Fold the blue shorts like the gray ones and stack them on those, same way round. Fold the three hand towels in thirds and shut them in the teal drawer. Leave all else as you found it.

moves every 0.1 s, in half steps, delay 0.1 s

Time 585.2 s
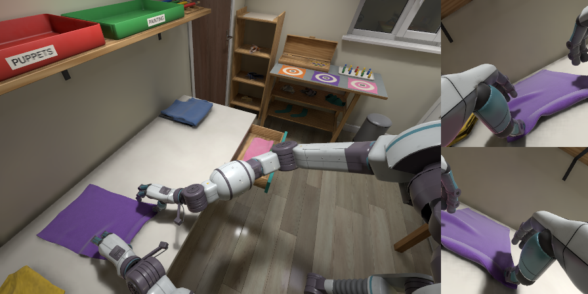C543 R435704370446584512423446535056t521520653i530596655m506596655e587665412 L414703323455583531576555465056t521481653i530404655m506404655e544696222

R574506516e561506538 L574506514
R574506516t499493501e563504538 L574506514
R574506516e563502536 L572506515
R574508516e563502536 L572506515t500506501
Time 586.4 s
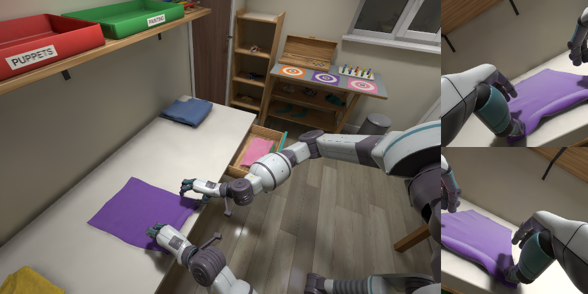C543 R479704379446583512424446535055t522520654i530596655m506596655e622664430 L457703331454583532576555465056t521481653i530404655m506404655e574709223

R519508503 L519506503
Rt498494500 Lt501505501
R500506500 Lt500505501
hold
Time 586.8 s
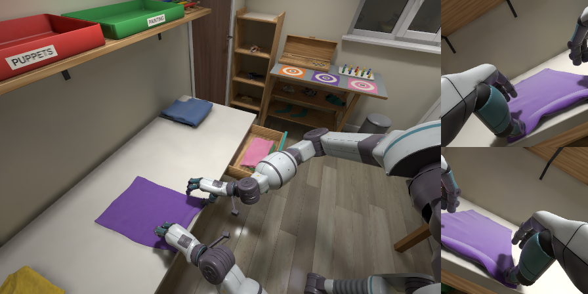C543 R484704380446583512424446535056t521519653i530596655m506596655e626663432 L463703332454583531576555465056t522481653i530404655m506404655e579710224

R502502501t498495501 L500502502t500505500
R504488501502500501500 L500486500500500502500t500505500
R506474500503500505500 L504472499503500505500
R508470500504498507500t499497500 L507468496504500507500t500503500
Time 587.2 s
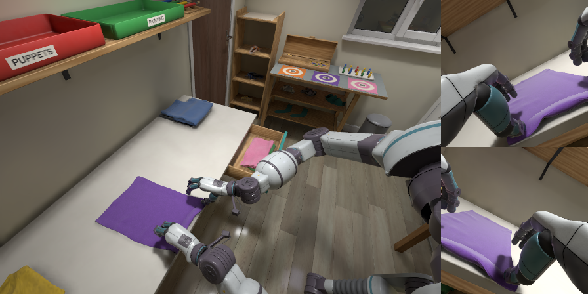C543 R484702380446583513424445534059t520516653i530596655m506596655e627663432 L463701332454583532576555466059t522484654i530404655m506404655e578710224

R514478498504498509500t501501500i500499500m500499500 L513478495504500509500t500498500m500499500
R521490493508500516500t502509499i500496499m500498499e524510498 L518490491508500516500t500496500
R528502487510500524500t502504500i500501500m500501500e534524489 L528502487512500524500i500499500
R537506484513500528500e541530483 L537506482513498528500e584508481
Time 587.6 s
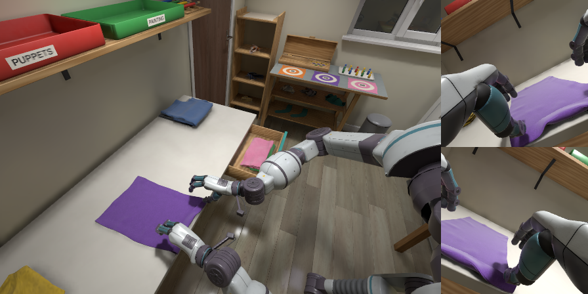C543 R487698379439577516429437531055t521519653i530594654m506595654e630663433 L465697331447577536570563468058t522482654i530404655m506403655e583710223

R543506481514500530500e546532480 L543504481511498528500e588504482
R543506481512500530500e544530478 L543504481512500530500e604504502
R541508481512500530500e538528480 L541508481514500530500
R535514485512502530500e531528478 L535514485514500530500
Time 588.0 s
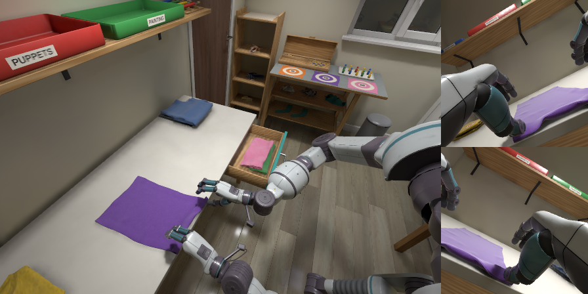C543 R496698375423559523445420524057t521519653i530597655m505597654e641670429 L474697327431559542554581476058t522481654i530403655m506403655e608712222

R530518486511502528500 L530518488513500528500
R516512492509500518500 L517514494509500518500
R505506497 L505508497
L498502499e501500504
